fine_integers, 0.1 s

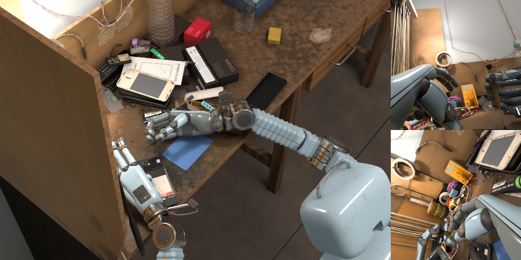R 785 -5 855, -10 98 16, 93 15 -33, 4, tips 18 76 127, 24 94 125, 7 100 128, -11 108 123, -28 111 106. L 790 80 822, 59 -55 -59, -73 -6 -68, 108, tips 15 -30 126, 25 -155 128, 6 -155 127, -9 -63 72, -21 -61 62. Camera 79 683 2145, 39 -47 -79, -77 -64 0
78479,-547,85478,-11556,-9153,-9278,415,1806,7648,12720,2401,9428,12455,738,9997,12769,-1136,10836,12256,-2773,11133,10601,79044,7967,82216,-17383,20750,-13539,10800,1478,-3027,12637,2456,-15521,12776,618,-15525,12698,-931,-6281,7167,-2065,-6096,6235

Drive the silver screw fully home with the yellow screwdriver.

78302,-515,85123,-12369,-8298,-10411,0,1910,8303,12512,2265,8611,12145,805,10041,12730,-1134,10846,12260,-2764,11062,10632,79115,7951,82069,-17376,20731,-13542,10800,1413,-2859,12604,2451,-15519,12779,615,-15523,12694,-958,-6299,7118,-1993,-6105,6234
